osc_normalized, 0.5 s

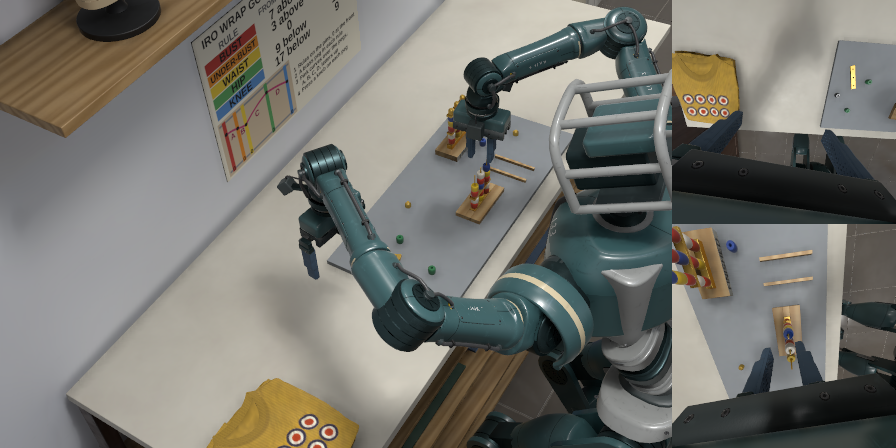R 428 -138 952, 1 -1 -100, -96 -27 -1, 31. L 390 342 1087, 0 0 -100, 0 -100 0, 110. Base. Camera -439 1055 2289, 52 -46 -72, -73 -68 -10

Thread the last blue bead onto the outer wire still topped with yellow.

[0.216, -0.320, -0.018, -0.061, -0.025, 0.562, 0.43, 0.000, 0.000, 0.000, 0.000, 0.000, 0.000, -1.00, 0.000, 0.000, 0.000]
